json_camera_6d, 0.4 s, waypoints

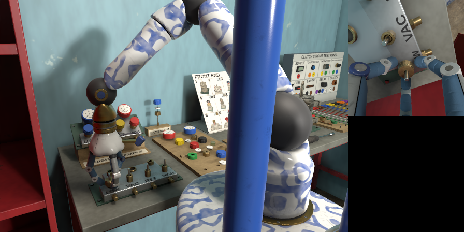R -180 181 704, 1 96 29, -43 26 -87, 32, tips 0 -24 146, 21 12 146, -21 12 146. Base. Camera 407, -1 -96 -29
{"arm": {"position": [-0.180, 0.181, 0.704], "rotation": [0.905, 0.111, -0.411, -0.425, 0.264, -0.866], "gripper": 0.032, "thumb": [0.000, -0.024, 0.146], "index": [0.021, 0.012, 0.146], "middle": [-0.021, 0.012, 0.146]}, "base": [0.000, 0.000, 0.000]}

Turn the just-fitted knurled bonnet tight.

{"arm": {"position": [-0.179, 0.182, 0.704], "rotation": [0.906, 0.109, -0.409, -0.423, 0.263, -0.867], "gripper": 0.025, "thumb": [0.000, -0.020, 0.146], "index": [0.017, 0.010, 0.146], "middle": [-0.018, 0.010, 0.146]}, "base": [0.000, 0.000, 0.000]}
